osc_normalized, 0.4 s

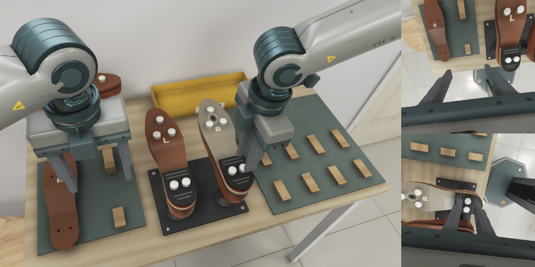R 410 84 216, 0 0 -100, -98 -18 0, 30. L 367 373 257, 0 -1 -100, 18 -98 1, 83. Base. Camera 77 268 736, 61 -14 -78, -14 -99 7

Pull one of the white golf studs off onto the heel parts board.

[0.000, 0.001, -0.142, 0.000, 0.000, 0.000, 0.54, 0.000, 0.000, 0.000, 0.000, 0.000, 0.000, -0.30, 0.000, 0.000, 0.000]
